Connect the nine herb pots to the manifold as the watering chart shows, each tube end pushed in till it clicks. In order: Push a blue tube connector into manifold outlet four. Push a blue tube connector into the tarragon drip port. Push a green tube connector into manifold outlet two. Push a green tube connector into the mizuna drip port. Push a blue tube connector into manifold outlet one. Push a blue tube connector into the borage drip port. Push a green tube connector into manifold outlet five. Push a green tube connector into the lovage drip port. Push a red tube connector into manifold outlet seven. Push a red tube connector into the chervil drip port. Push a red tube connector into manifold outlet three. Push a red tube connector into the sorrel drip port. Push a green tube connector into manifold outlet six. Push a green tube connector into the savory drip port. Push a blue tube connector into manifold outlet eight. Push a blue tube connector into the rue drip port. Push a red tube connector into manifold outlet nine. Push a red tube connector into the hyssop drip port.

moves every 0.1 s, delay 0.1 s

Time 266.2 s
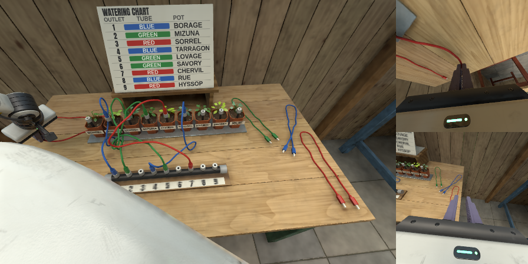C550 R633572290493556583600500508024e616526163 L346628348449583524458500409003e371516282 E528550

L520500460497507495500
L517501468498505496500
L512501476498504497500
L507501486
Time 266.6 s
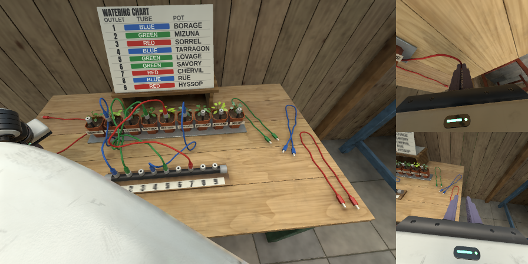C550 R633572290493556583600500508024e616526163 L354628333456586526449500414003e371509274 E528550

L503500492499502499500
L502500497
hold
hold
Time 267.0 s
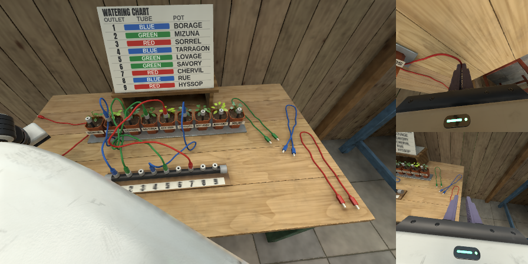C550 R633572290493556583600500508024e616526163 L355628332457587526448500414003e371508273 E528550

hold
hold
hold
hold
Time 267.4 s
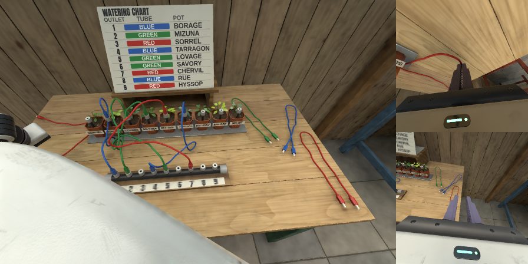C550 R633572290493556583600500508024e616526163 L355628332457587526448500414003e371508273 E528550

L501500501
R500500501 L501500502 B500500502
R499500502 L501500502 B499500503
R498500503 L502500502 B499500504
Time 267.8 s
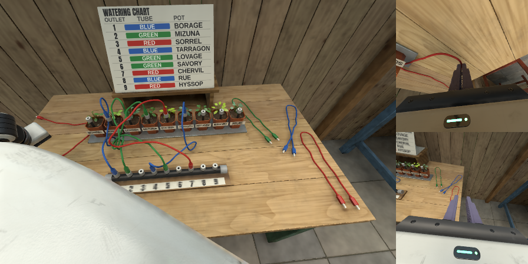C550 R633572291493556583600500508024e616527163 L355628332457587526448500414003e371508274 E528550

R498500502500499500500 L503500504500501500500 B499500505
R499500502 L504500505 B498500507
R499500503 L505500506500501500500 B498500508
R498499503 L506500507 B498500509
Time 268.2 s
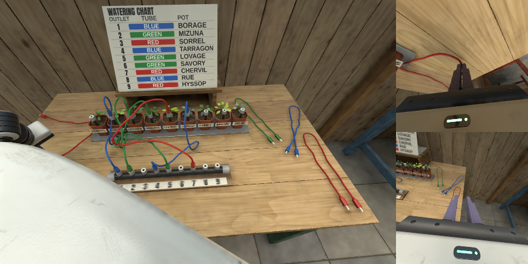C550 R633572292493556583600500509024e616528164 L357628334458587526447500415003e371509275 E528550

R498500503500499500500 L507500510500502500500 B498500510
R499501503 L509500511 B497500511
R499500502 L510500511500502500500 B497500512
R499500502 L510500512500503500500 B497500514
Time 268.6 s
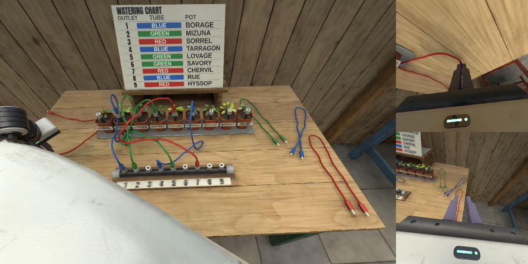C550 R632572293492556583600500510024e617529165 L361628339458587527445500416003e370511277 E528550

R498500503500499500500 L511500514501503500500 B497500515
R499500503 L513500515501503500500 B497500515
R500500502 L515500516500503500500 B496500516
R499500502 L516500517500503500500 B496500517
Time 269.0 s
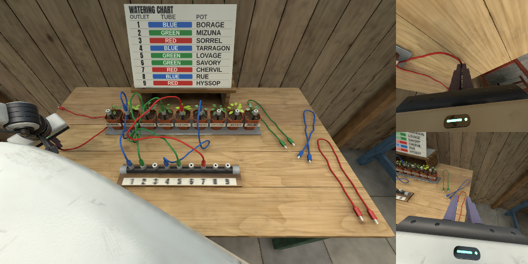C550 R632572294491556583599500511024e617530166 L366628345459587529441500419003e370514280 E528550

R498499502 L516500518500503500500 B496500518
R499499502 L517500518500504500500 B496500519
R499500502500499500500 L519500519500504500500 B495500520
R499500502 L520500519500504500500 B495500521
